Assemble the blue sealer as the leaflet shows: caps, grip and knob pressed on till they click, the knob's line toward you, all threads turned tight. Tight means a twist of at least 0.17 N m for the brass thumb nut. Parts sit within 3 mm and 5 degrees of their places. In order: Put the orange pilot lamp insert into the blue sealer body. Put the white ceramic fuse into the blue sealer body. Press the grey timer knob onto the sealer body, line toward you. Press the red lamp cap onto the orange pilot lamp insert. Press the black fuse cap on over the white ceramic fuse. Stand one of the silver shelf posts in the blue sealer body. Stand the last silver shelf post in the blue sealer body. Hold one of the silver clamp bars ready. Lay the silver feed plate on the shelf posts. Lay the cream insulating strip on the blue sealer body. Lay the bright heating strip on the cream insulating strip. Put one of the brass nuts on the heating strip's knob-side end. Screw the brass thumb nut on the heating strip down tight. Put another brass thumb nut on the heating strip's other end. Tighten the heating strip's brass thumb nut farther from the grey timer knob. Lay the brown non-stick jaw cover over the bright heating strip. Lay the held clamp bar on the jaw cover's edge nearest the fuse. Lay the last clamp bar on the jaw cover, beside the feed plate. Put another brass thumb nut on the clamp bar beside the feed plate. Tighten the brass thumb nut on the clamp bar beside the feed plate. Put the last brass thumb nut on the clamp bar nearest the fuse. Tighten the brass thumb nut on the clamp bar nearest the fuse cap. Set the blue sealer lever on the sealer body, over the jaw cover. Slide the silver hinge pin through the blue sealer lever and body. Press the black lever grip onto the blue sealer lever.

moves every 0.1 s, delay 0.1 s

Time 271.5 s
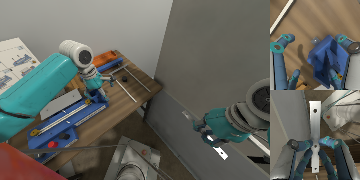C555 R558580260500600500404500526020t500486622i519500623m500519623r484500623e557542189 L459591307505600504563500422105t500559623i559500623m500441624r445500624e422542240 E520555

L498499486r494500499
L496500485r491500499
L493501486r487500498
L491501490r485500498
L489501494r482500497
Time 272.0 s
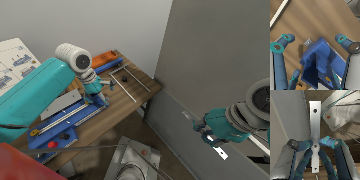C555 R558580260500600500404500526020t500486622i519500623m500519623r484500623e557542189 L459591301505600504563500422105t500559623i559500623m500441624r450500624e421542235 E520555

L489500500r483500497
L490500504r487500497
L493499508
L496499510r504500501
L498499511r508500502
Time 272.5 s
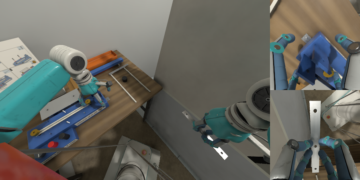C555 R558580260500600500404500526020t500486622i519500623m500519623r484500623e557542189 L455591302504600504563500422105t500559623i559500623m500441624r431500621e420542235 E520555

L500499513r511500502
L503498513r512500502
L506498512r515500503
L508498508r516500503
L508499503r515500502
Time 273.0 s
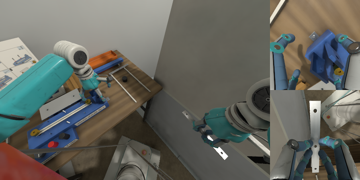C555 R558580260500600500404500526020t500486622i519500623m500519623r484500623e557542189 L455591308504600504563500422105t500560623i559500623m500441624r434500621e421542241 E520555

L507499499r506500501
L506499496r497500500
L505499493r494500500
L503499490
L501499488
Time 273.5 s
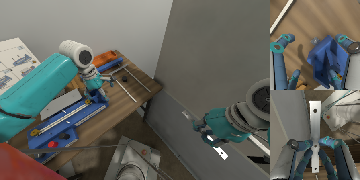C555 R558580260500600500404500526020t500486622i519500623m500519623r484500623e557542189 L459591308505600504563500422105t500559623i559500623m500441624r444500624e423542241 E520555

L498500486r494500499
L496500485r491500498
L494501486r487500498
L491501490r484500497
L489501494r482500497
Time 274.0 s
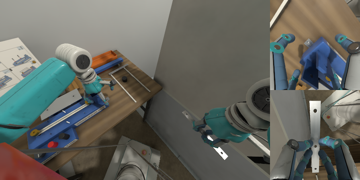C555 R558580260500600500404500526020t500486622i519500623m500519623r484500623e557542189 L459591301505600504563500422105t500559623i559500623m500441624r450500624e422542235 E520555

L488501499r481500496
L489500503r483500496
L491499508
L495499511r499500500
L499499512r507500502
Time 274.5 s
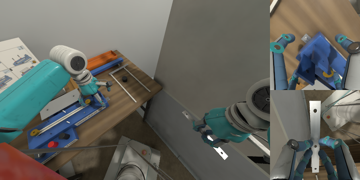C555 R558580260500600500404500526020t500486622i519500623m500519623r484500623e557542189 L455592302504600504563500422105t500559623i559500623m500441624r430500621e420542236 E520555

L501499512r510500503
L503499512r512500503
L505498512r515500503
L507498509r517500504
L509499505r519500504
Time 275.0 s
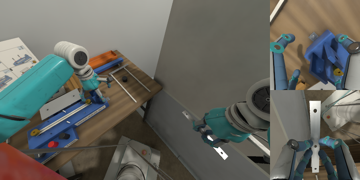C555 R558580260500600500404500526020t500486622i519500623m500519623r484500623e557542189 L455592308504600503563500422105t500560623i559500623m500441624r429500620e421542241 E520555

L508499500r513500502
L506498496r502500500
L504499492r497500499
L503499490r494500499
L501499488
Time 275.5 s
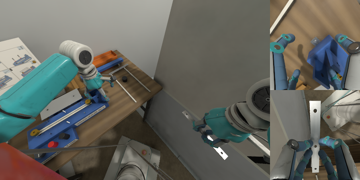C555 R558580260500600500404500526020t500486622i519500623m500519623r484500623e557542189 L459592307505600504563500422105t500559623i559500623m500441624r447500624e423542240 E520555

L499499486r493500499
L496500485r490500499
L494501486r486500498
L492502488r482500498
L490502491r479500497
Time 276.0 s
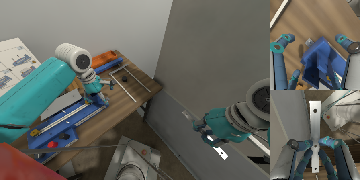C555 R558580260500600500404500526020t500486622i519500623m500519623r484500623e557542189 L459591302505600504562500422105t500559623i559500623m500441624r454500624e422542235 E520555

L488502496r475500496
L488501502r476500495
L487501507r474500494
L486501511r473500493
L486501511r473500493
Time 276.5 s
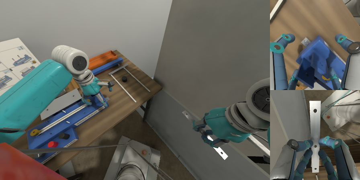C555 R558580260500600500404500526020t500486622i519500623m500519623r484500623e556542189 L457591301506600503564498423105t500559623i559500623m500441624r448500625e421542235 E520555

Lr473500492
Lr473500492
Lr473500491
L486500507t500494500i496500500m500503500r490500497
L492496504501503501500t500487500i488500500m500511500r506500499
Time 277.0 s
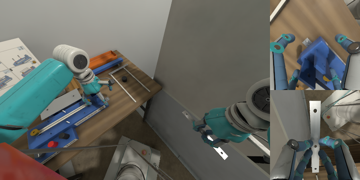C555 R558580260500600500404500526020t500486622i519500623m500519623r484500623e556542190 L458591302507600502566497425105t500559623i559500623m500441624r444500624e422542236 E520555

L496491501500501500500i488500500r510500499
L483489496t500492500i488500500m500511500r511500500e486498495
L469489492500502501500t500496500i488500500m500511500r512500500
L469494493t500497500i488500500m500511500r512500500
L477497500501502504500t500495500i488500500m500512499r511500500
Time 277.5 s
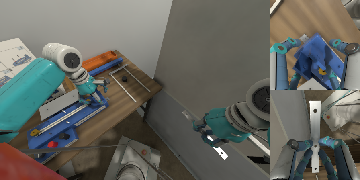C555 R558580260500600500404500526020t500486622i519500623m500519623r484500623e556542189 L451588299507600502568497426076t500545623i542500623m500456624r463500623e416541231 E520555

L494499499t500493500i488500500m500512500
L499499498500500502500t500488500i488500500m500512500r507500500
L498499497t500488500i493500500m500511500r505500500
L497500497499499500500t500488500i495500500m500506500
L497500498499499500500t500496500
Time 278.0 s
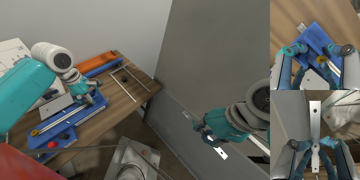C555 R558580260500600500404500526020t500486622i519500623m500519623r484500623e557542189 L448588298504600502567499426048t500533623i528500623m500472623r474500623e416541231 E520555

L499499499500499501500t500497499i491500498m500508498r508500498
L499499499500498501500t500497500i498500500m500502500r501500500
L499499499500498501500t500497499i497500499m500504499r503500499
L499499499500498501500t500494498i493500497m500507497r506500497
L499499499t500500501i499500500m500501500r499500500
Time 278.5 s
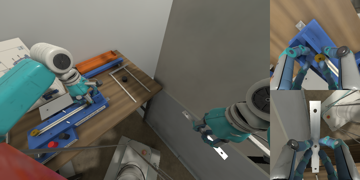C555 R558580260500600500404500526020t500486622i519500623m500519623r484500623e557542189 L447588297503600502569499428034t500525622i522500622m500478623r479500622e417541230 E520555

L499499499499498501500t500498500i496500499m500503499r503500499
L499500499t500500501i505500502m500495502r495500502
L498502498500498501500
L498504497500497501500
L498505497
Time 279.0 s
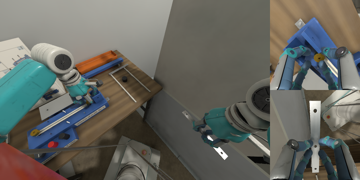C555 R558580260500600500404500526020t500486622i519500623m500519623r484500623e557542189 L446589296501600501572500430032t500523623i522500623m500478623r478500622e417541229 E520555

L498506497500498500500r497500501
L498507497500497500500r496500502
L498508497499497500500r494500504
L499508497499498500500r492500505
Lr490500506
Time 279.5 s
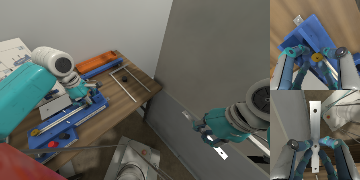C555 R558580260500600500404500526020t500486622i519500623m500519623r484500623e557542189 L445590296500600500575500434033t500523623i524500623m500477623r483500618e417541229 E520555

Lr488500507
Lr485500508
Lt500496500i496500500m500504500r491500507
Li495500500m500505500r495500505
Lt500496500i495500500m500505500r496500505
Lt500496500i495500500m500505500r496500505
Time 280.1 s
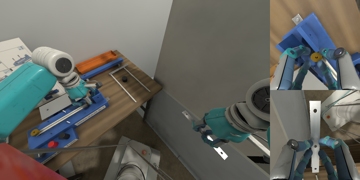C555 R558580260500600500404500526020t500486622i519500623m500519623r484500623e557542189 L445591296500600500575500434027t500520623i521500623m500480623r484500618e417541229 E520555

Lt500498500i495500500m500505500
Lt500501500i494500500m500505500
Li494500500m500506500r491500505
Li499500500m500506500
Lt500494498i491500496m500508496r498500503
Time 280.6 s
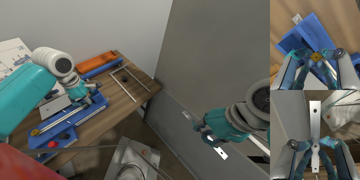C555 R558580260500600500404500526020t500486622i519500623m500519623r484500623e557542189 L445591296500600500575500434021t500520623i516500624m500486624r485500618e417541229 E520555

Lt500483492i476500485m500523485r513500496
Lt500475484i465500472m500534471r525500486
Lt500474482i464500468m500536468r528500482
L500504498500500500500i467500473r517500488
L498503496i472500477r504500499
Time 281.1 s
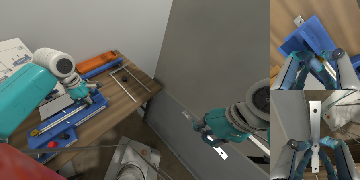C555 R558580260500600500404500526020t500486622i519500623m500519623r484500623e557542189 L446591297501600502575500434005t500510618i503500617m500492620r509500602e418541228 E520555

Lt500483488i477500480m500530473r495500509
Lt500484489
hold
hold
hold
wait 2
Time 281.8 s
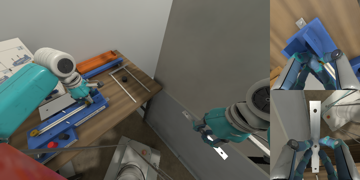C555 R558580260500600500404500526020t500486622i519500623m500519623r484500623e557542189 L446591297501600502575500434004t500510618i502500617m500492620r508500602e418541228 E520555

hold
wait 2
L494503492498501501500
L494503492498506501500
L494503492498511501500
L494503492498514502500
